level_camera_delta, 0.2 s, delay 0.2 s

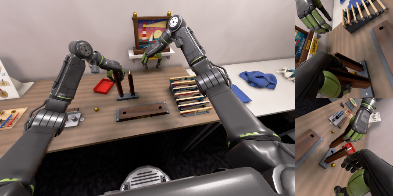R 27 304 526, -2 99 14, -98 0 -18, 48, tips 15 16 124, 21 78 125, 4 78 125, -12 79 122, -28 81 110. L -174 354 461, -7 99 13, -87 0 -50, 24, tips 15 -27 124, 21 -66 125, 4 -66 125, -12 -61 122, -28 -63 110. Base. Camera 553, 0 74 67, 100 0 0

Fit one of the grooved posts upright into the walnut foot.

R500500500500500500501t500500500i500500500m500501500r500500500l500500500 L510498472500467500485t501488497i500508498m500504499r500499500l500500500
